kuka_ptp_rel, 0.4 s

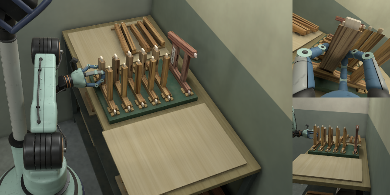R joints -76 65 96 74 -91 73, 339 497 142, 100 3 2, 3 -100 -2, 35, tips 0 -42 147, 9 15 141, -7 15 140. Torso joints 308. Base. Camera -34 -730 1315, 31 62 -72, 92 -39 7

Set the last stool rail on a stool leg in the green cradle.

PTP_REL {A1 0.12, A2 1.51, A3 -1.08, A4 -0.11, A5 -0.07, A6 0.38}
GRIP(20.4)
